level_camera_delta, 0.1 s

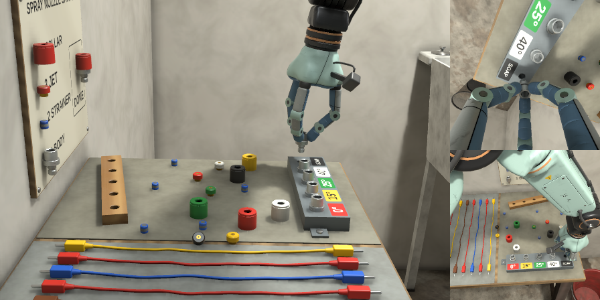R 141 297 956, -14 99 0, -99 -14 1, 13, tips 0 -14 146, 12 7 147, -13 7 146. Camera 373, 1 33 94, 100 -2 0

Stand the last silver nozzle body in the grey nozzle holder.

R500509499500500500487t500506498i492495496m507496496
